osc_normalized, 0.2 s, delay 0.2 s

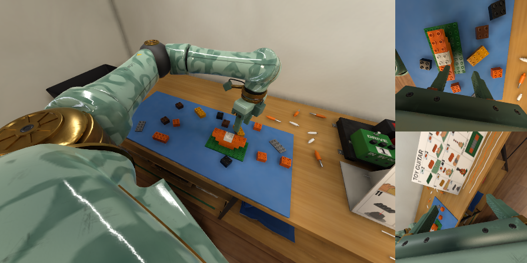R 385 -378 298, 64 19 -74, -36 -78 -51, 110. L 518 197 109, 0 0 -100, 100 -4 0, 51. Base. Head 47 49. Camera 163 57 466, 44 48 -75, 74 -68 0

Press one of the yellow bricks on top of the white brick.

[0.000, 0.000, 0.000, 0.000, 0.000, 0.000, -1.00, 0.059, 0.028, -0.129, 0.004, 0.010, -0.310, 0.08, 0.000, 0.000, 0.000, 0.000, 0.000]
